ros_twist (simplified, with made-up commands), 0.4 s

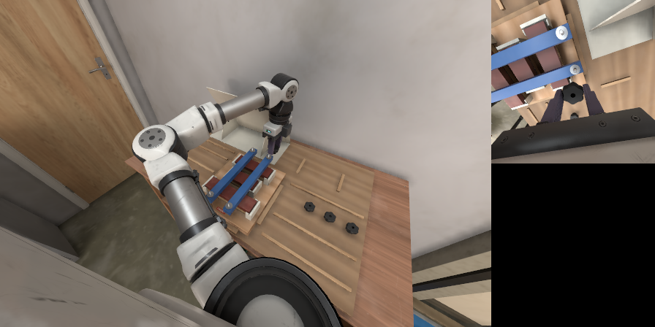R 732 74 179, -1 -1 -100, 93 -36 0, 37. Base. Camera 246 26 590, 66 22 -72, 32 -95 0

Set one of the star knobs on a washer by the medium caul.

twist: {linear: {x: 0.033, y: 0.038, z: 0.018}, angular: {x: -0.01, y: 0.00, z: -0.29}}
gripper: {position: 0.028}
cmd_vel: {linear: {x: 0.000, y: 0.000}, angular: {z: 0.000}}
